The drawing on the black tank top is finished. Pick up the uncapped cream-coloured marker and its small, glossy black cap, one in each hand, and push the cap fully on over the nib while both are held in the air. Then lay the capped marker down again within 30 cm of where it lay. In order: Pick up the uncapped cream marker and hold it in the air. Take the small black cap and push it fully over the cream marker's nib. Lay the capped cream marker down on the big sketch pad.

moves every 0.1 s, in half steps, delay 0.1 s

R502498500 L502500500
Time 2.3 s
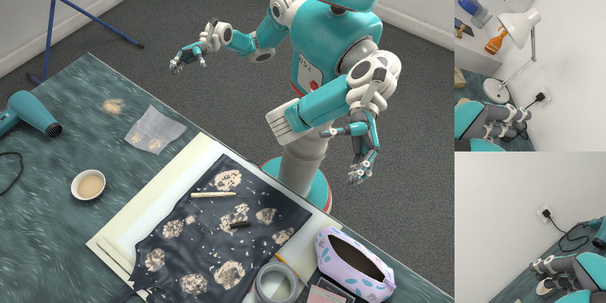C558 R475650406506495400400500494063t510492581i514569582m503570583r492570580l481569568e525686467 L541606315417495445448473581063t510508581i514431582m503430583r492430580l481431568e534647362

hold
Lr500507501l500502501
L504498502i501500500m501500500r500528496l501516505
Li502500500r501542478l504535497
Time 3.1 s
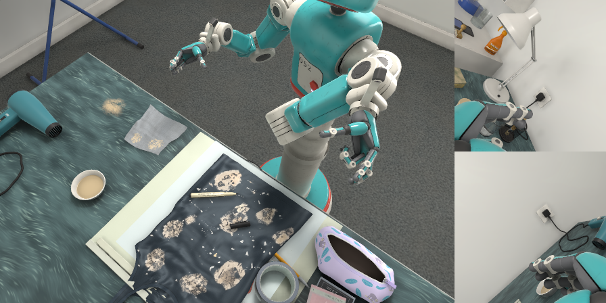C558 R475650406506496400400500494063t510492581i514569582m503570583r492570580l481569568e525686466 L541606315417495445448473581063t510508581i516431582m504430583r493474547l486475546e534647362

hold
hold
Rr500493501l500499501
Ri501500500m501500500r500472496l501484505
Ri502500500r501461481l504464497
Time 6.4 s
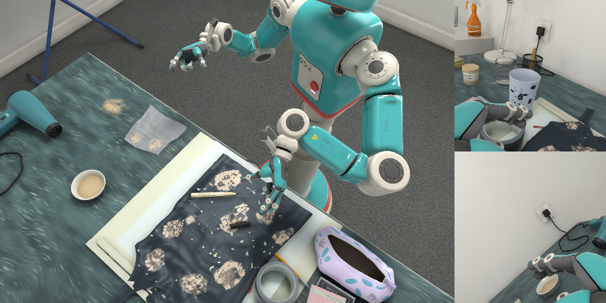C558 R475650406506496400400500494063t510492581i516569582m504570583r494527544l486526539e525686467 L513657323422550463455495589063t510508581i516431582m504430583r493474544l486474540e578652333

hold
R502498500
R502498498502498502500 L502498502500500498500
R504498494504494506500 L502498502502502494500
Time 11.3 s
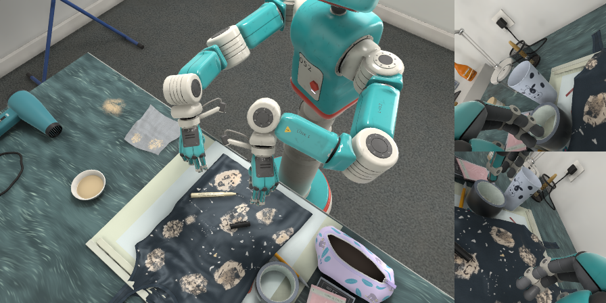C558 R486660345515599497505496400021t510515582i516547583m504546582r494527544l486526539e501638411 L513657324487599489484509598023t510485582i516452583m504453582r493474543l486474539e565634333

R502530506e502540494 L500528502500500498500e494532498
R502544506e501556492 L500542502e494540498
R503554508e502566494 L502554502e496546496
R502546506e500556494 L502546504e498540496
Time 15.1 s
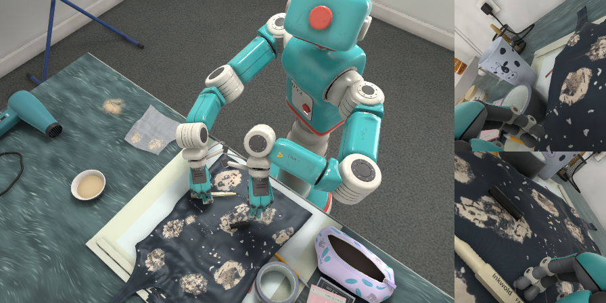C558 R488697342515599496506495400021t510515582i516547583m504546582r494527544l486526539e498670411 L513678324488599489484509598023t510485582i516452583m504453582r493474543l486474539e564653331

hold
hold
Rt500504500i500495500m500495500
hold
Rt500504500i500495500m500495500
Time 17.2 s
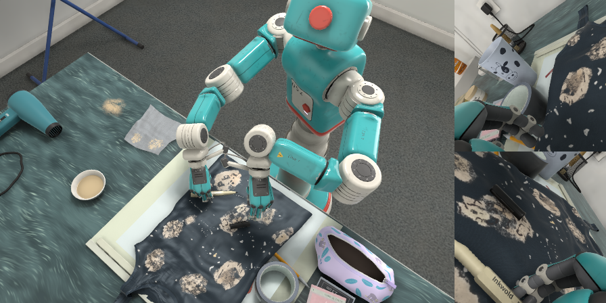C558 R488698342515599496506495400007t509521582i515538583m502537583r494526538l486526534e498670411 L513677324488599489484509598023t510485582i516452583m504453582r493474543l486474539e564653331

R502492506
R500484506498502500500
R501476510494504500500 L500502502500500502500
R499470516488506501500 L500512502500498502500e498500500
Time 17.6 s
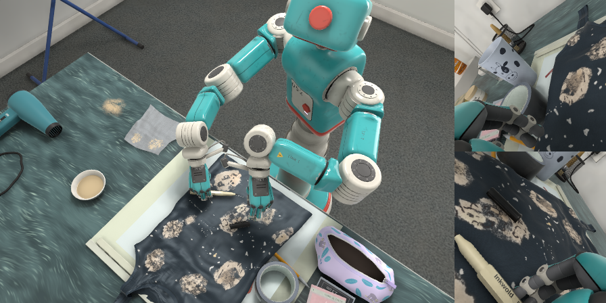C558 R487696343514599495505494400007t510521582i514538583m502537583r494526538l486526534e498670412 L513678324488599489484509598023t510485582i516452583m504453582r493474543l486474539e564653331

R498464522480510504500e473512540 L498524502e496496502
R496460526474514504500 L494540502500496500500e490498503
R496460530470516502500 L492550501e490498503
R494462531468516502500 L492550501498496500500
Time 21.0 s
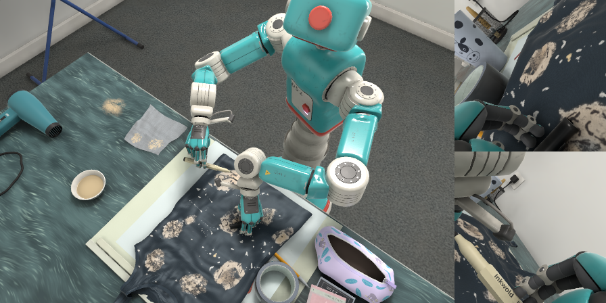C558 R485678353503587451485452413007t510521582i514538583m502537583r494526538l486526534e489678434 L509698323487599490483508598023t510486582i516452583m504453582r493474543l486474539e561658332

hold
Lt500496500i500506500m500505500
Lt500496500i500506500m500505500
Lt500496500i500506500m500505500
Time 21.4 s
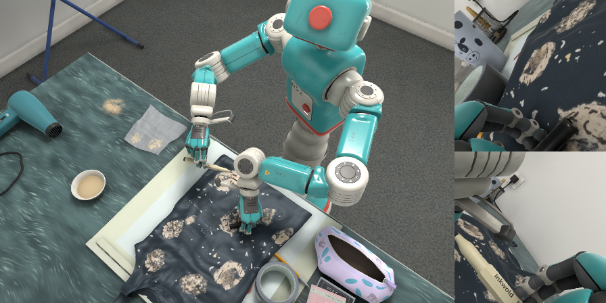C558 R485678353503587451485452413007t510521582i514538583m502537583r494526538l486526534e489678434 L509698323487599490483508598015t510483582i516458583m504457583r493474543l486474539e561658332

Lt500499500i500507499m500505500
Lt500494499i499505499m500503499
Lt501486496i498508497m499507497r500499499l501500499
Lt502478492i497511495m499510495r500500498l501500498
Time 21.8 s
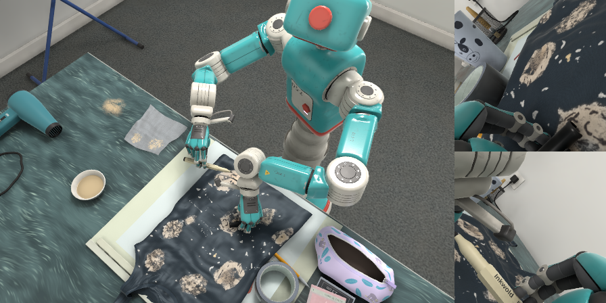C558 R485678353503587452485453413007t510521582i514538583m502537583r494526538l486526534e489678434 L509698323487599490483508598011t510483582i516462584m505461583r493474543l486474539e561658332

Lt502477491i497512495m499510495
Lr500500498l500500498
Lr500500498
Ll500500498
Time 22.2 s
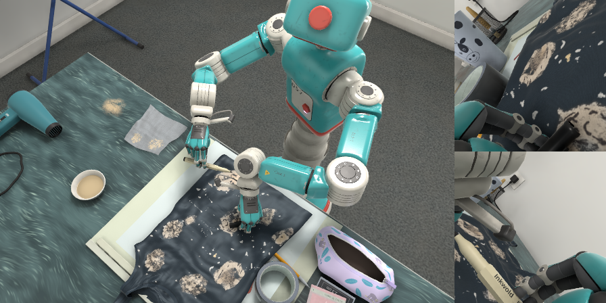C558 R485678353503587451485452413007t510521582i514538583m502537583r494526538l486526534e489678434 L509698323487599490483508598009t509481582i514462583m504462583r493474541l486474537e561658332

Lr500500498
hold
hold
hold
R500498500 L502496502
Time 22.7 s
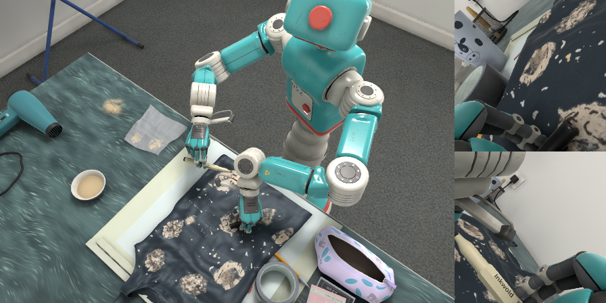C558 R485678353503587452485452413007t510521582i514538583m502537583r494526538l486526534e489678434 L509698323487599490483508598009t510481582i514462583m503462583r493474539l486474535e561658332

R500498496498502500500 L502492502
R499500486494502500500 L502484504500504500500
R498500478492502503500 L504474504502508500500
R496500472490502503500 L506466504504516500500
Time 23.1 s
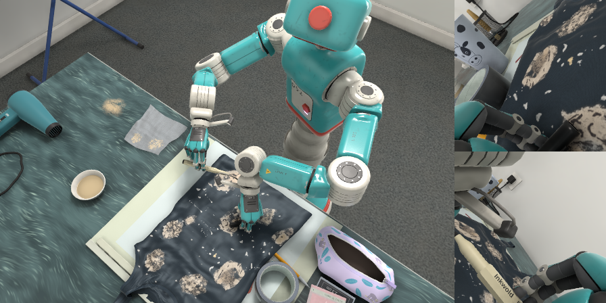C558 R484678351503586449484450415007t510521582i514538583m502537583r494526538l486526534e489679433 L509696323487599490485508599009t510481582i514462583m503462583r493474539l486474535e562657332

R496498468490502503500 L508460503508526499500
R494500468490502503500 L510460503510532499500
R494500468488502503500 L512458503510534501500
R496500468488502503500 L512458503510536501500
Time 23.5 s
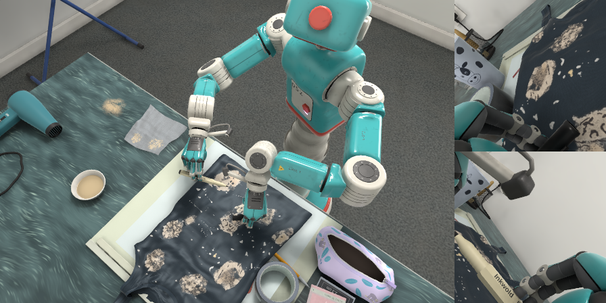C558 R483678343500582443484444419007t510521582i514538583m502537583r494526538l486526534e491679428 L510688323486599499504502600009t510481582i514462583m503462583r493474539l486474535e567654330

R496498468490504503500 L512458503510536501500
R502498472490502501500 L510464503510532499500
R510500475492502501500 L506470504508526499500e516488501
R519500483 L504480504504516500500e506488502
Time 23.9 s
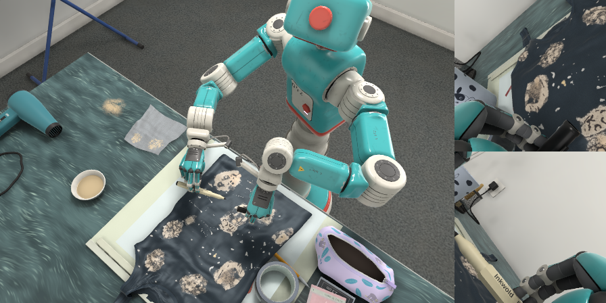C558 R482678336498578437483438423007t510521582i514538583m502537583r494526538l486526534e494679422 L513680324487599510529494596009t510481582i514462583m503462583r493474539l486474535e575651329

R525498488498500500500 L504490504502506500500
R524498494498500500500
R516498499
hold
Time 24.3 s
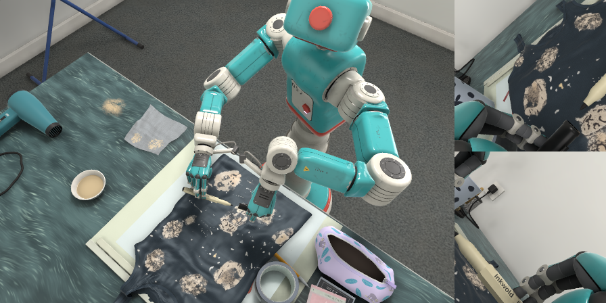C558 R486678333497577436483437424007t510521582i514538583m502537583r494526538l486526534e496680419 L513678324488599512533493594009t510481582i514462583m503462583r493474539l486474535e577650330

hold
R502498504
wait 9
R504498504
R506498504
R510500505500498500500 L500498502
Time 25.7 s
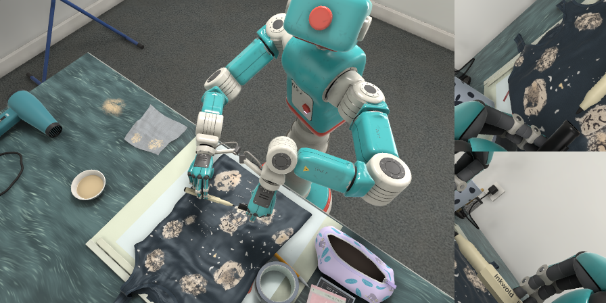C558 R487678333497577436483437424007t510521582i514538583m502537583r494526538l486526534e496680419 L513678324488599512533493594009t510481582i514462583m503462583r493474539l486474535e577650330

R514500505 L498498504
R514500503500498500500 L496498504
R516500501 L494498504
R518498499 L492500507
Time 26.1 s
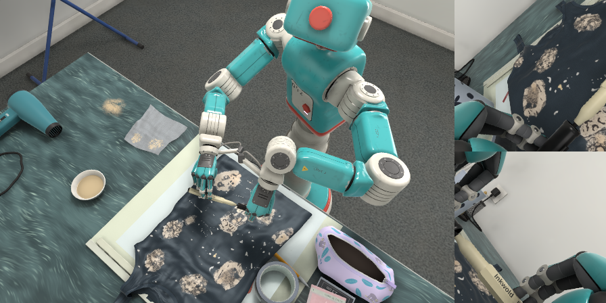C558 R489678333498577436484437424007t510521582i514538583m502537583r494526538l486526534e497681419 L512678324488599512533493594009t510481582i514462583m503462583r493474539l486474535e576650330

R518498499 L490500507
R518498499 L490498507
R518498499 L490498507
R512498501
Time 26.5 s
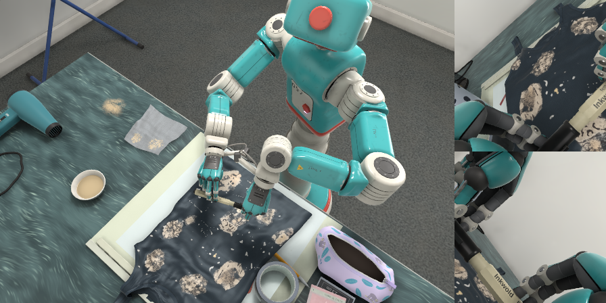C558 R493678332498577436484437424007t510521582i514538583m502537583r494526538l486526534e498682418 L510678325488599512533493594009t510481582i514462583m503462583r493474539l486474535e574650330

R506498502 L498498504500502500500
hold
hold
R502498504
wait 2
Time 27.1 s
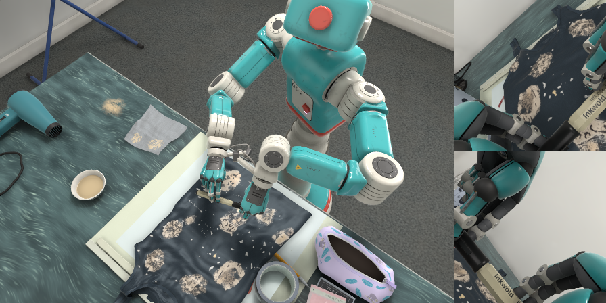C558 R494678331498577436484437424006t510521582i514538583m502537583r494526538l486526534e499682417 L509678325488599512534493594009t510481582i514462583m503462583r493474539l486474535e573649330

hold
Rt504530483i498483491m501485490r500501500l500501500 Lt504469483i498518491m500515491r500499499l500499499
R504498502t506537473i497478487m501481486 L498498504t507462473i497523486m499519487
R506498502t506538472i496477487m500480486 L496498504m499520486
R508498501r500501499l500501500 L494498504t508462472i495523486r500499499
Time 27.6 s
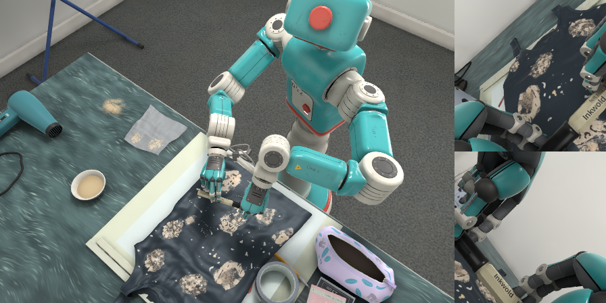C558 R494678331498577436484437424006t510521582i515537583m504536582r494527538l486527534e499682417 L509678325488599512534493594008t509480582i515463583m504462583r494473538l486473534e573649330

R510500501t507538471 L494498506
R512500501 L492498507
R512498501 L492498507
R512498499i496480488m499482488 L492498507
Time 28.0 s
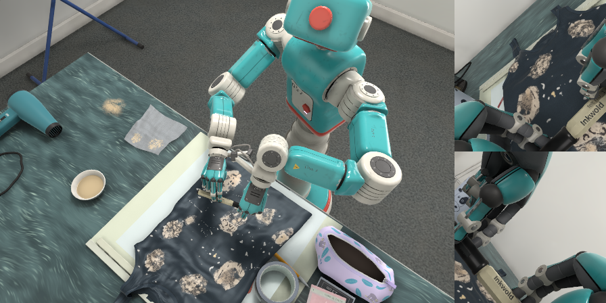C558 R494678331498577436484437424005t510520582i515536583m504535582r494528537l486528534e499682417 L509678325488599512534493594007t506480582i516463583m504462582r494472537l486473534e572649330

hold
R512500501 L494498506t513462471r500499500
hold
Lt515461470i494523486m498521486
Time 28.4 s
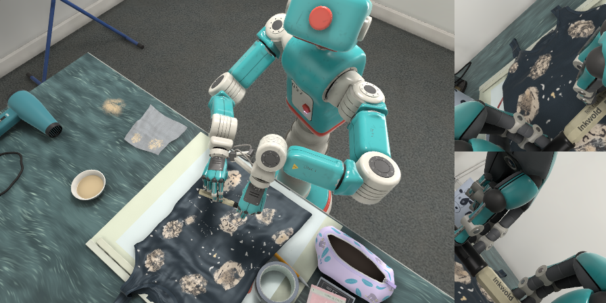C558 R496678331498577436484437424005t510520582i515536583m504536583r494528537l486528534e500683417 L508678325488599512534493594000t509469578i514473579m504467580r494472537l486473534e572649330

R502498502 Lt507474479i497511493m499515490
Rt508539470m499481486 Lt501505504i503492505m500500503r500502506l500501505
Rt507537473i496481489m499482487 Lt501509505i503487506m500492503r500502504l500501504
Rt506535477i496483490m499484489 L502496502502498502500t501520504i503479505m501485502r500501503
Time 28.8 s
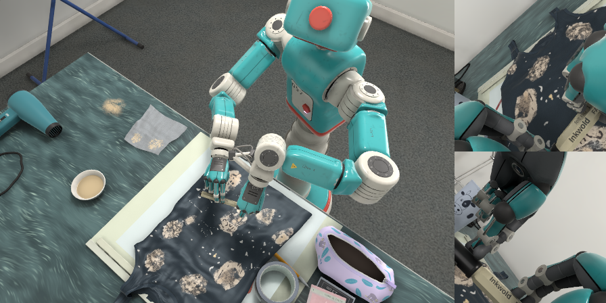C558 R496678330498577436484437424005t510520582i515536583m504536583r494528537l486528534e500683416 L507678326488599512534493594000t508469580i514472580m504465582r494473540l486474537e571649330

Rt506533480i497484492m499484490 L504494500504498504500i502483502r500500501l500500501
Rt508531482i497486493m499484490 L506492496510496505500t501515500i500487500r500500502l501500501
Rt508530483i497486493m499485490 L508490493517494509500t501506500m500497500
Rt506529484m499486491 L512492493521492512500
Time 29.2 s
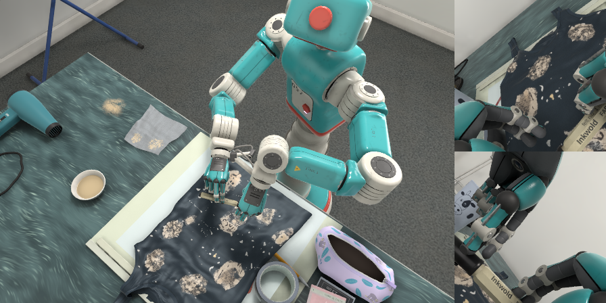C558 R496678331498577436484437424006t511521582i515537583m504536583r494528537l486528534e500683416 L508677325485597518532488594025t510487582i516453583m505451583r494473543l486474539e572649330

Rt503528485m499488492 L514496493525490516500
Rt500527486m500490495 L516500495529490516500t500499500
Rt499526486m499491495 L516502497531490518500
Rt498526487 L516504497531488518500
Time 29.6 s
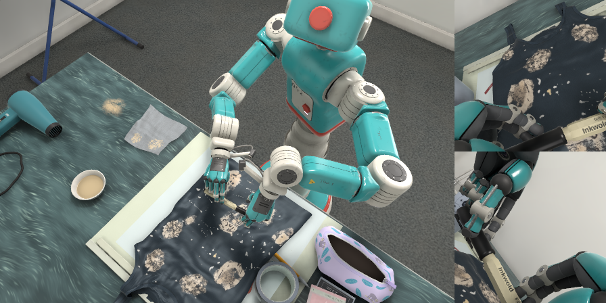C558 R496678330498577436484437424005t515521582i514538584m503534582r494528537l486528534e500683416 L510676323472590535528473592027t510488582i516451583m504451583r494473543l486474539e577651329

L516504497529488516500
Rt497526487m498490494 L514504499529490516500
Rt497526487i498485493m497489494 L514504499529490518500
L514504499529488518500
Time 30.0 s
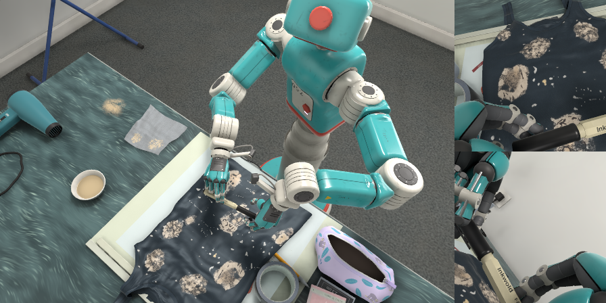C558 R496678330498577436484437424006t514521582i514538583m504535583r494528537l486528534e500683416 L513677322459575551525455586027t510488582i516451583m504451583r494473543l486474539e584654329

Rm499490494 L510506501527490516500
Ri496487494m498488492 L504508506525492512500
Rt504526487i496489495m498485491 L499510510521492510500
Rm497483490 L495510512517494509500
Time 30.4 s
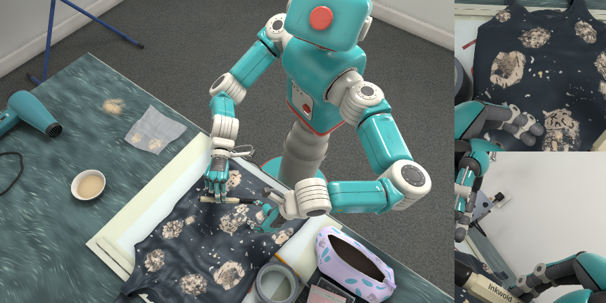C558 R496678330498577436484437424005t506522582i517535583m506539584r494528537l486528534e500683416 L514678323447559561524441577027t510488582i516451583m504451583r494473543l486474539e589656330

Rt509525488 L493508513513496507500
L495506510508496505500
L497502508504498504500
Rt506526487m499486492 L498500506502500502500
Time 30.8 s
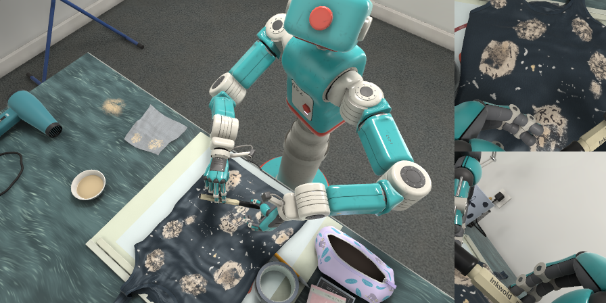C558 R496678331498577436484437424006t510520582i518536583m504537583r494528537l486528534e500683416 L513680324442551564524436573027t510488582i516451583m504451583r494473543l486474539e590657330

hold
Ri495488495m499488493
hold
hold
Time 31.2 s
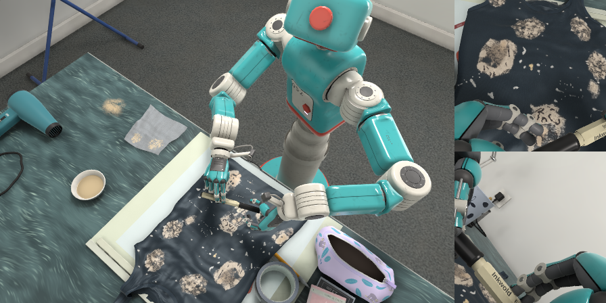C558 R496678331498577436484437424006t513521582i516538583m505536583r494528537l486528534e500683416 L513680325442550564525436572027t510488582i516451583m504451583r494473543l486474539e590657330

Ri497485493 L504496504498498498500
L506492504498496496500
Rt499525487i497484492 L506492504498496494500
L504492506498496494500
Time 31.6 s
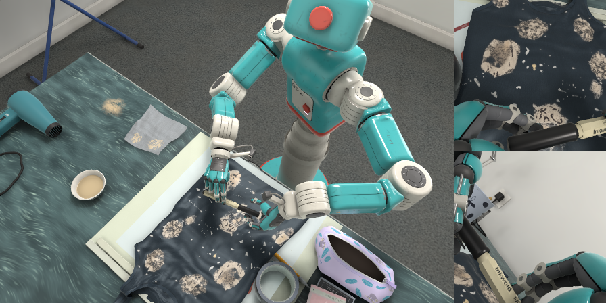C558 R496678331498577436484437424006t516521582i518538584m505535583r494528537l486528534e500683416 L513679325442552563522436573027t510488582i516451583m504451583r494473543l486474539e590657330

hold
L502498504
Rt498526487i497485493
Lt500494500i500506500m500506500
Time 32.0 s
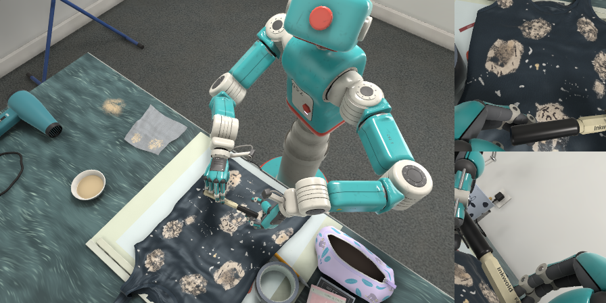C558 R496678331498577436484437424005t515521582i516538583m505535583r494528537l486528534e500683416 L514679325442554562520436574027t510488582i516451583m504451583r494473543l486474539e590657330

hold
Lt500494500i500506500m500506500
Lt500495500i500507500m500506500
Lt500495500i500506500m500506500
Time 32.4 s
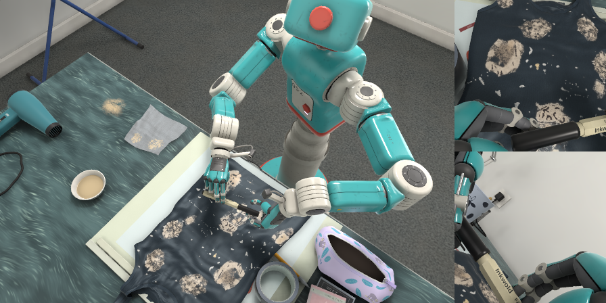C558 R496678331498577436484437424006t514521582i516538583m505535583r494528537l486528534e500683416 L514679325442553562520436574014t510481582i516457583m504457583r494473543l486474539e590657330

Lt500495500i500507500m500506500
Rt498526487i497486494 Lt500494499i500507499m500506499
Lt500494500m500506500
Lt500495500m500504500
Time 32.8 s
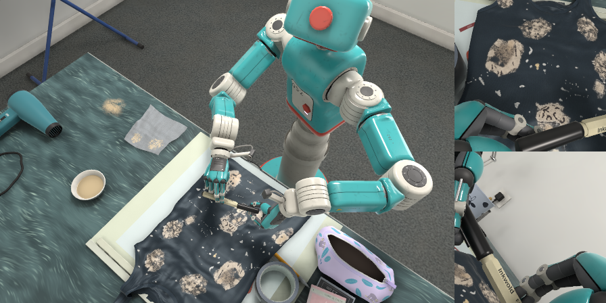C558 R496678331498577436484437424006t513521582i512538583m504535583r494528537l486528534e500683416 L514679325442553562520436574000t510475582i516466583m504465583r494473543l486474539e590657330

Ri501484492m499490494 Lt500496500m500501500
Lt500493497i498505499m499504498
Lt501485493i497508497m499508495r500500498l500500499
Rt497525487i498486494 Lt502481489i496511495m499511493l500500498
